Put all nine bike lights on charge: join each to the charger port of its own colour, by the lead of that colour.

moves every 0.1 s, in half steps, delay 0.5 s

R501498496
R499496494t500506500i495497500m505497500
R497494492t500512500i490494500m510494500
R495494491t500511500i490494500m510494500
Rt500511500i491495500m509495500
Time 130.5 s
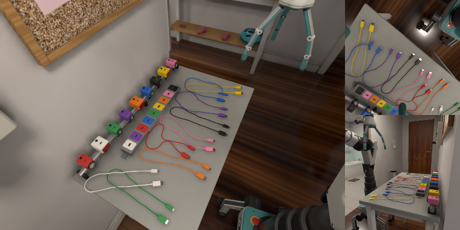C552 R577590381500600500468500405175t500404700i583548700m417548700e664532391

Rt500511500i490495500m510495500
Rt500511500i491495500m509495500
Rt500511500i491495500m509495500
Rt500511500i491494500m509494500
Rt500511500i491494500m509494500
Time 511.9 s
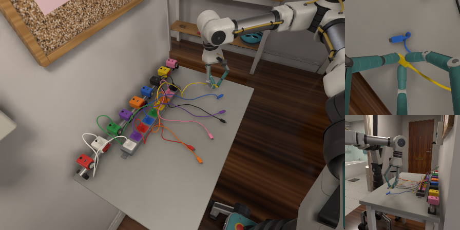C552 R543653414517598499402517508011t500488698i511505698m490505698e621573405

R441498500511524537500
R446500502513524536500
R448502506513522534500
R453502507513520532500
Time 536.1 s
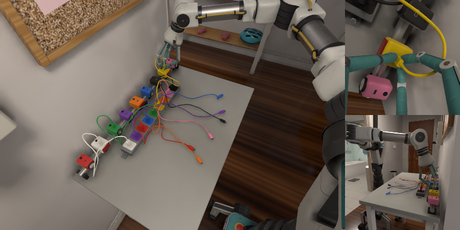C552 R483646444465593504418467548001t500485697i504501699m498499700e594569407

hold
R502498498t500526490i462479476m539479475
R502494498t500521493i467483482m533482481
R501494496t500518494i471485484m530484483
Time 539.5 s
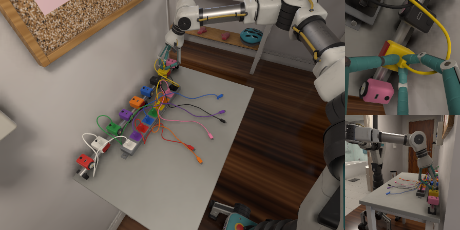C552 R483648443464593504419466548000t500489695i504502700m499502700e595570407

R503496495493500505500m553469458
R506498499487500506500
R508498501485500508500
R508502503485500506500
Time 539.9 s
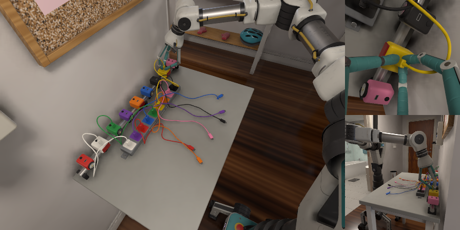C552 R483648442464593504419467548000t500489695i504503699m498502700e596570408

R509504505487500508500
R510506503
R510506501
R508506499498500498500i449469461
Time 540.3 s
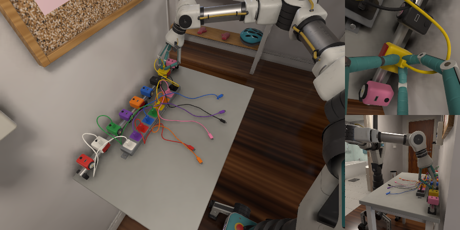C552 R483648442461592499420467549000t500489695i504503699m498502701e596570408

hold
hold
hold
Rm553468457
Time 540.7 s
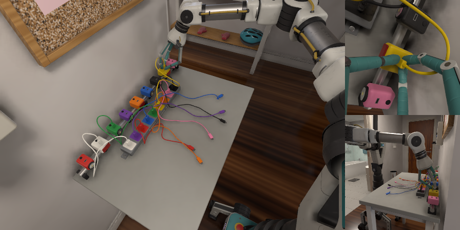C552 R483648443457590493421466551000t500490695i503503699m498502701e597571408

hold
hold
hold
hold
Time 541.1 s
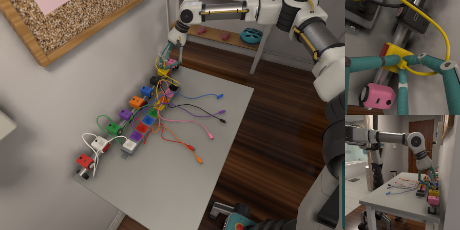C552 R483648443458590493421467552000t500490694i503504699m498502701e597572408

R510506501
R514510502
R517514504
R518518501
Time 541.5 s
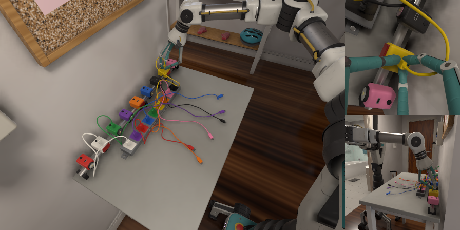C552 R483648443458590493421467552000t500491694i503504699m498503701e597572408

R521522503
R523524503t500531486
R521526503
R521526503
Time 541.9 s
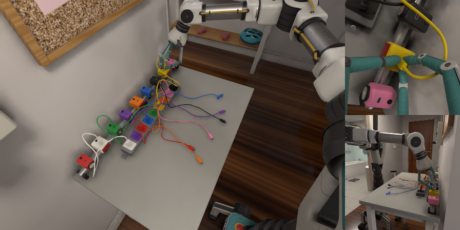C552 R484648444457590493421467552000t500491694i503504700m498503701e597572408

Rt500529487
hold
Ri448465460
R518524501
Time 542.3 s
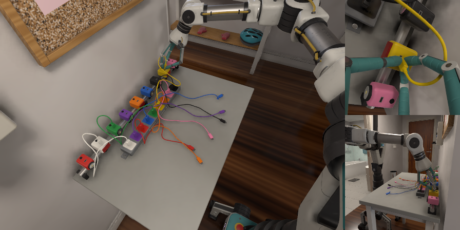C552 R485649444456590493421466551000t500494693i503506700m498505701e599572408

hold
hold
R512518502
R504510501
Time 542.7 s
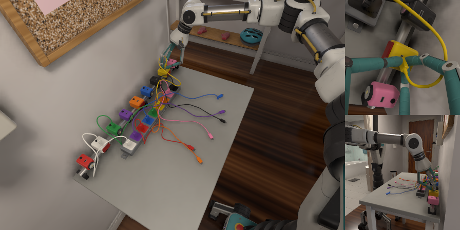C552 R485649444456590493421465551000t500495693i504507700m499506701e599573408

R500504500501500494500
R496500499505500493500
R497498496513500490500e482486501
R497498492520500487500
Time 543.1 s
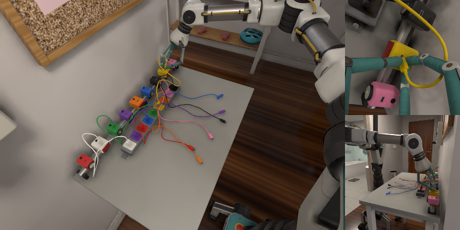C552 R485649444456589493422465551000t500495693i504507700m499506701e599573408

R497498490526500484500
R496500488530500482500
R496500488532500481500
R496500486534502481500
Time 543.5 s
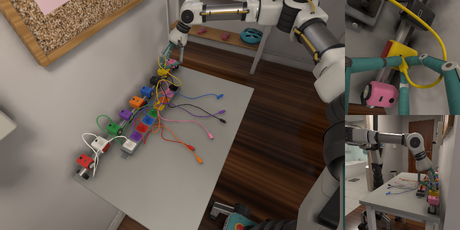C552 R484649444458590494421467551000t500493693i503506700m498505701e598572408

R496500488532502483500
R496500488526500486500
R497500492521500489500
R499502494515500492500
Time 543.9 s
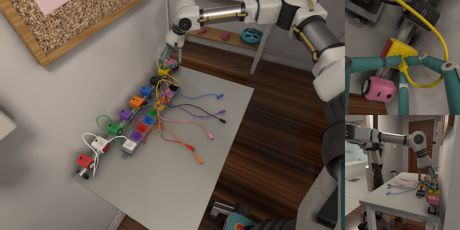C552 R484649444466594507418467546000t500493693i503506700m498504701e596570408

hold
hold
hold
hold
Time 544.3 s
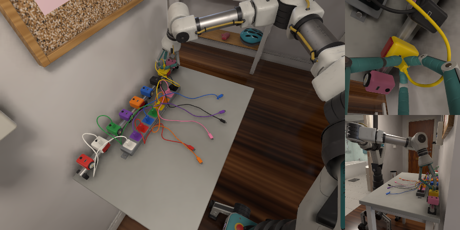C552 R483648443474594523415467541000t500493693i503506700m497504702e592568407

R502496498t500527488i453468464m551468460
R502490498t500525490i455470467m549470463
R504482497t500524491i456471469m547471465
R510470499t500523491i458472470m546472466
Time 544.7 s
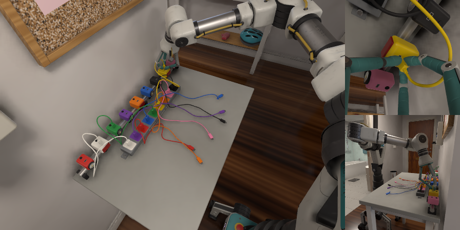C552 R483649443477593528414467539000t500493693i502506700m497504702e591568407

R524458497t500523491i458472471m545472467
R540452496500500498500t500523491i459473472m544473468
R557452492497498496500t500522492m544473469e545488502
R569460486495496491500i460473473e550488499
R573472485489490483500m543474470
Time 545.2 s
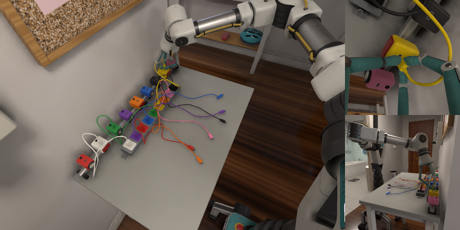C552 R484648443477593528414467539000t500492694i503505700m497503702e591568407

R570482484486486476500i460474473
R564494483484482470500
R562500481481482466500t500522492
R560506481481482466500
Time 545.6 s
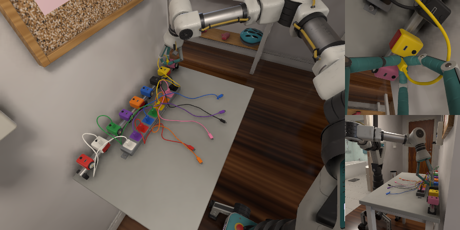C552 R489641443478593528414468539000t500491694i503505700m497503702e597566407

R558510479483482466500
R558516479485480466500i461474474
R556520480487480464500e471496498
R556524480487480464500e465494499
